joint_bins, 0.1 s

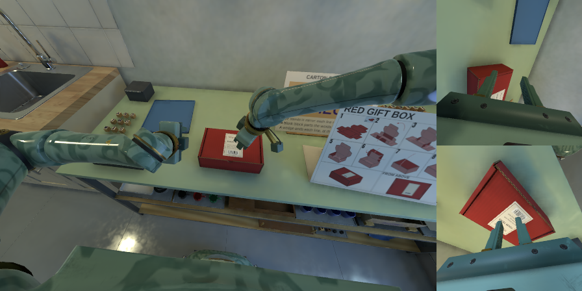R joints 114 21 -119 106 99 -62 48, 492 -47 133, 25 16 -96, -82 56 -12, 27. L joints 73 48 -84 140 58 -112 33, 465 161 168, 75 -2 -66, 66 -1 75, 50. Torso joints 310. Base. Head 6 52. Camera 152 8 539, 62 6 -78, 10 -100 0

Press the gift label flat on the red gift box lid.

135 138 130 132 139 125 127 77 128 128 128 128 128 128 128 116 128 128 128 128 128 128
